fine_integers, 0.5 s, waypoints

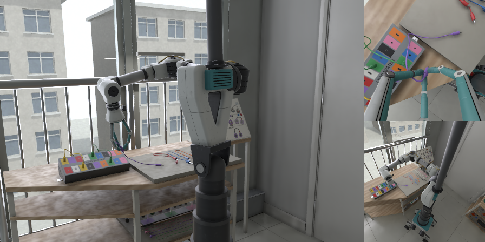R 523 17 147, 12 -22 -97, -97 16 -16, 8, tips 0 -8 198, 13 7 199, -7 4 199. Base. Camera -628 870 533, 65 -74 -18, -75 -66 -1
52253,1688,14695,19717,-23548,3832,799,0,-756,19812,1349,741,19914,-721,397,19919,0,0,0

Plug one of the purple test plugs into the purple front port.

56947,6511,15995,19848,-29932,2908,0,0,35,19526,59,33,19415,406,-283,19483,8,-6,0
